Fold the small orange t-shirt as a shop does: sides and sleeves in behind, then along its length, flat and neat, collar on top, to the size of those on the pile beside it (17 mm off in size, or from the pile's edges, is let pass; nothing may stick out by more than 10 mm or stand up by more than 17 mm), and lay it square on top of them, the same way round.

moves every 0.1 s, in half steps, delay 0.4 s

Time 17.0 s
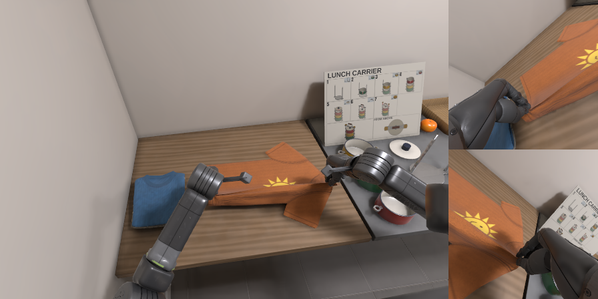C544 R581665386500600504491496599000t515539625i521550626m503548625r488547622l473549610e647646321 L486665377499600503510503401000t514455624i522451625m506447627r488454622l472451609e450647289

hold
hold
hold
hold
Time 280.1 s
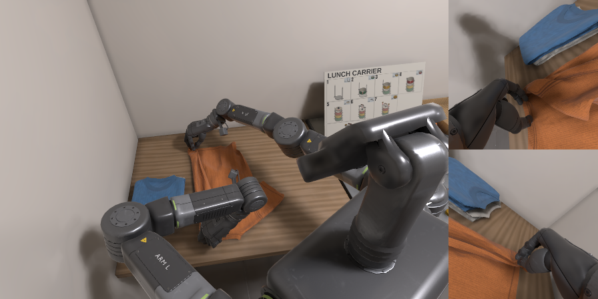C544 R462681448475597499403475494000t513541624i523547624m506554625r490542557l478541551e547626396 L487685350502600501597498526030t515476624i524430625m506431625r490460566l478461559e445621320

Rm500499500 L501482497500504500500e505472504
R503494498t500501500i500499500r500500502 L502480499501508502500e505468504
R505492497500502500500t500501500 L503478501499510503500e509462506
R504490495 L504478500500516504500e512454509
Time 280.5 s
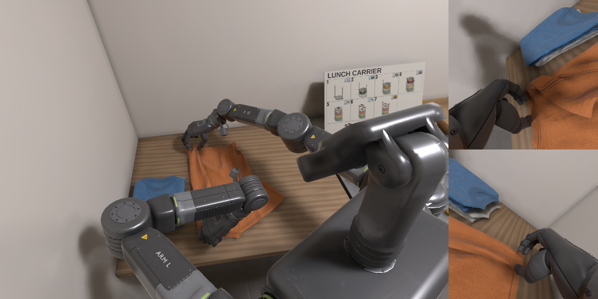C544 R462681448474596499404474495030t515524624i524569625m506570625r490541563l479539559e550624398 L487683350501600500597499525030t515476624i524430625m506431625r490460566l478461559e446618321

R505486497500502500500 L506474501500520504500e514442508
R505480497500502500500 L507470503500526504500e515434505
R505476497501502497500 L507468503500528504500e518432503
R505476497501502497500 L509468504499532503500e516446499
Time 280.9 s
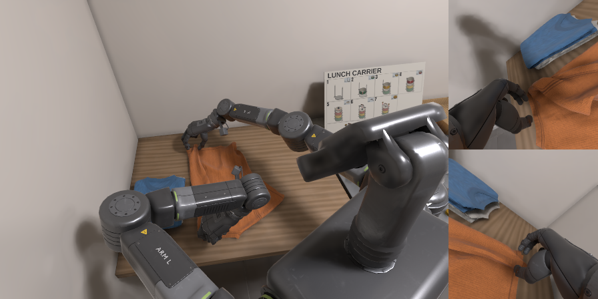C544 R462680448474597499404474496031t515524624i524569625m506569625r490541565l479539559e551623399 L488679349500600500598500520030t515476624i524430625m506431625r490460566l478461559e447612322

R505476497 L510470505499534503500
R506478499500504500500 L510472505499534503500
R505480497499504498500 L510474505499534503500
R508480497501504497500 L511474507501532502500
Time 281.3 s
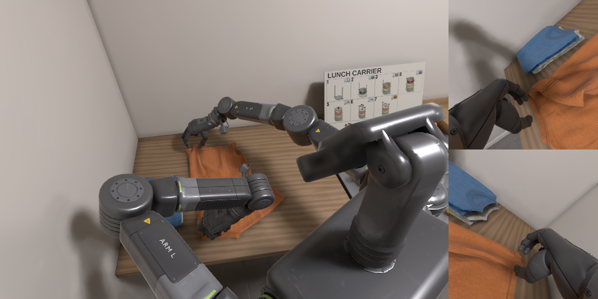C544 R463677448474597499403474497030t515524624i524569625m506569625r490541565l479539559e554619402 L489674350497600500600503505030t515476624i524430625m506431625r490460566l478461559e450600323

R512480497 L514476508500532500500
R516478499501502497500 L515476509500534500500
R520478497500504496500 L519476512500536500500
R524478497501504494500 L522476512500538500500
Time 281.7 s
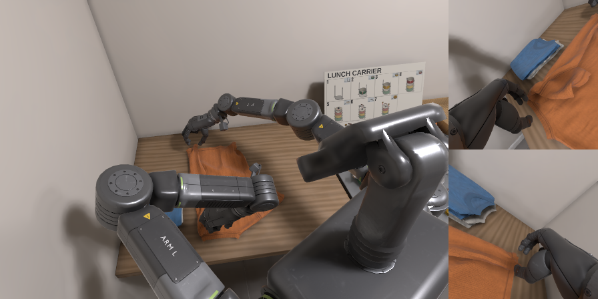C544 R463674448475597500403475499030t515524624i524569625m506569625r490541565l479539559e557615403 L490669352495600500598505482030t515476624i524430625m506431625r490460566l478461559e451594322

R527478498501504494500 L525478513500538500500
R529480498500504496500 L525478513500538500500e497478488
R531480500499504494500 L526480515502538499500
R532484499499502494500 L527482516502540499500
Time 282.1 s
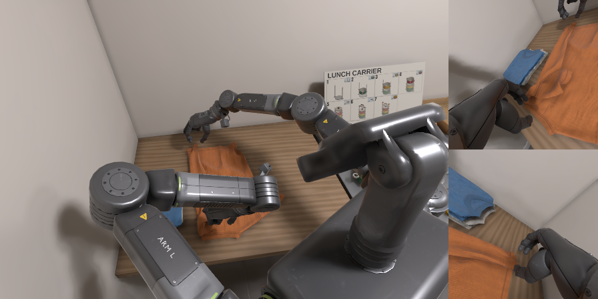C544 R466670448477597500403477501030t515524624i524569625m506569625r490541565l479539559e560610404 L493665354495600501592505461030t515476624i524430625m506431625r490460566l478461559e450590320

R532484499500502493500 L528486515500540500500
R532488499500502493500e525486506 L527488516500538500500
R531490500499504494500e528488504 L527490516500538500500e487510494
R531494500500504496500e526494508 L527494516502540499500
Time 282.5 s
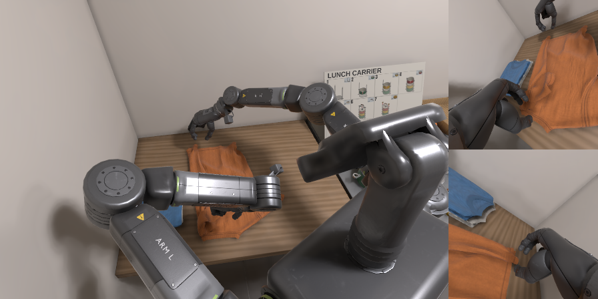C544 R471667448481598501402481504030t515524624i524569625m506569625r490541565l479539559e565604406 L498661357495600503579505439030t515476624i524430625m506430625r490460566l478461559e450587318

R528496499500504496500e522492505 L526498515502540499500
R528496499500502496500 L526498515502540499500
R529496498500502496500 L526498515500538500500
R531498500500502496500 L528498515500538500500
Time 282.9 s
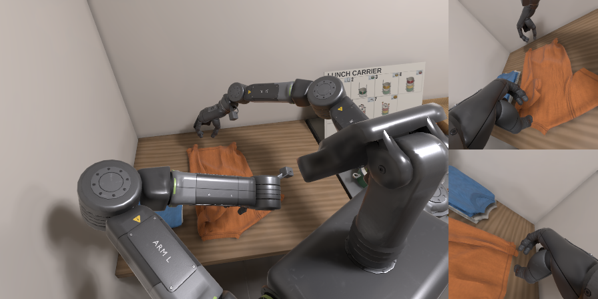C544 R477665448485599501401485505030t515524624i524569625m506569625r490541565l479539559e570600407 L502659360496600504563505423030t515476624i524430625m506430625r490460566l478461559e449586317

R531498500500502496500 L529500517500540500500
R531500500500502496500e521496503 L528500518502540499500
R531498500500502496500e524498504 L528500518502540499500
R532498502501504494500e522498505 L528500518499540498500
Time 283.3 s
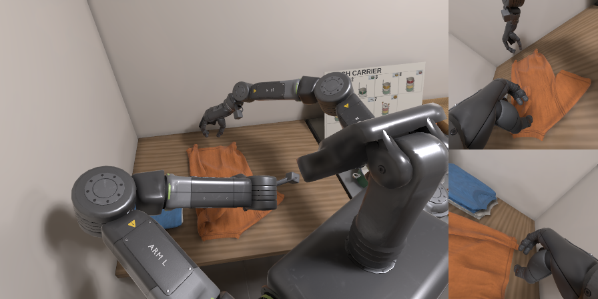C544 R483665449488599501401488507030t515524624i524569625m506569625r490541565l479539559e575598408 L508659364497600505538505408030t515476624i524430625m506431625r490460566l478461559e447588315

R532500502500504496500 L529502517500540500500
R532502502500502496500 L529502517500542500500
R531504500500502496500 L529504517502540499500
R521502499 L519502512502526499500
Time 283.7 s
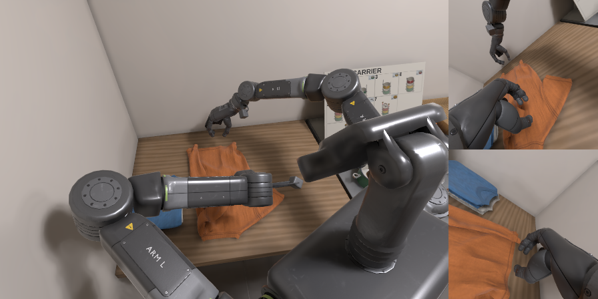C544 R489665449491600501401491509030t515524624i524569625m506569625r490541565l479539559e580596409 L513659368499600505513506401030t515476624i524430625m506430625r490460566l478461559e445590315

hold
R501496497
hold
hold
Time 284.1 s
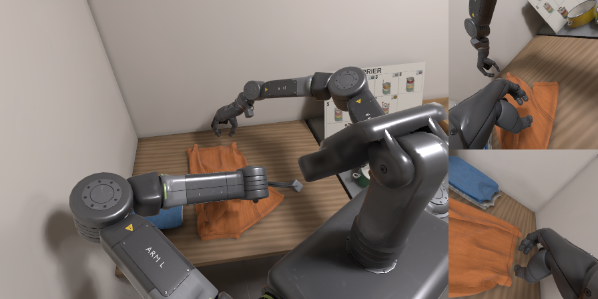C544 R495666450494600501401494511030t515524624i524569625m506569625r490541565l479539559e584595409 L519660372500600505486505401030t515476624i524430625m506431625r490460566l478461559e445592315

hold
hold
R498498497
hold
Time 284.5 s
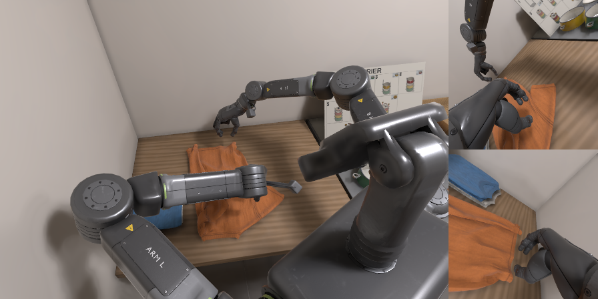C544 R496666450494600501401494511030t515524624i524569625m506569625r490541565l479539559e585595409 L520660373500600506481506402030t515476624i524430625m506431625r490460566l478461559e445592315

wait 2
L506498501500508500500e503494501
L508498505500516500500
L512500509500522500500
L514502510499526498500
L516504511497530499500
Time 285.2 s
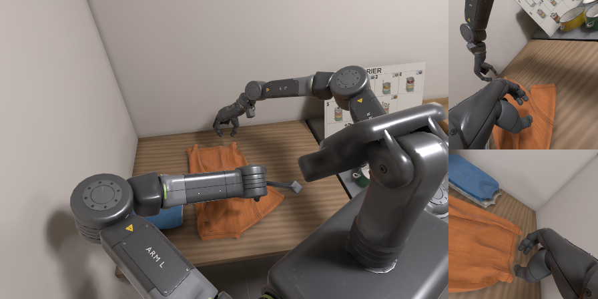C544 R496666450494600501401494511030t515524624i524569625m506569625r490541565l479539559e585595409 L520660373501600506481506402030t515476624i524430625m506431625r490460566l478461559e445592315

L517506513498534501500
L520506513500536500500
L521508515500538500500
L522510517500540500500e515502517
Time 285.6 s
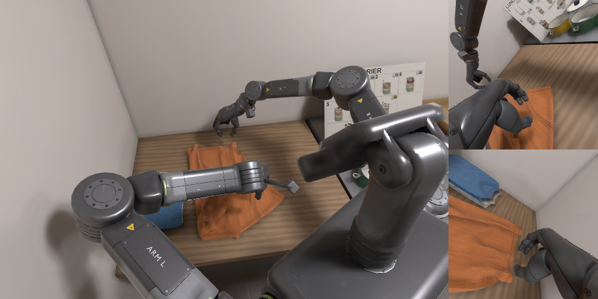C544 R496666450494600501401494511030t515524624i524569625m506569625r490541565l479539559e585595409 L523661375502600505467505406030t515476624i524430625m506430625r490460566l478461559e445592315

L522510517500542500500e516504518
L520512518500542500500
L519514516500540500500
L520516513500540500500
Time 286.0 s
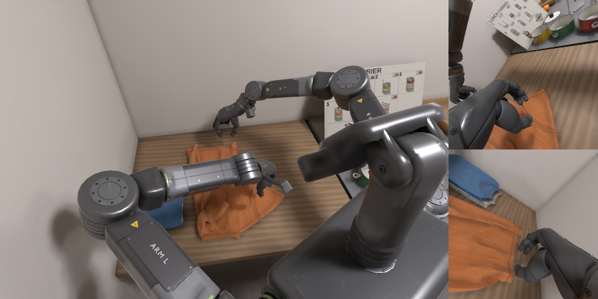C544 R496666450494600501401494511030t515524624i524569625m506569625r490541565l479539559e585595409 L526662378502600504448504415030t515476624i524430625m506430625r490460566l478461559e446593317

L518516515500540500500
L517518513498540501500
L517520513499540503500
L518522510501540502500
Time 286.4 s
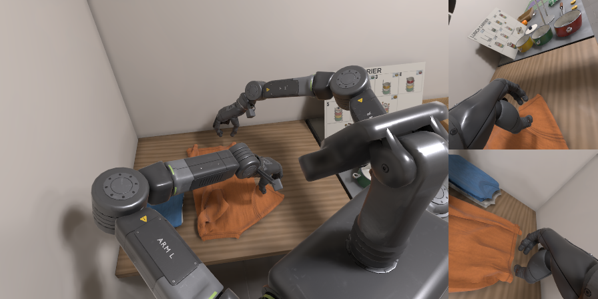C544 R496666450494600501401494511030t515524624i524569625m506569625r490541565l479539559e585595409 L531665382503600502425503434030t515476624i524430625m506431625r490460566l478461559e449595321

L515526509501540502500
L512528509500536500500
L511528507500530500500
L509526504500522500500e522528517
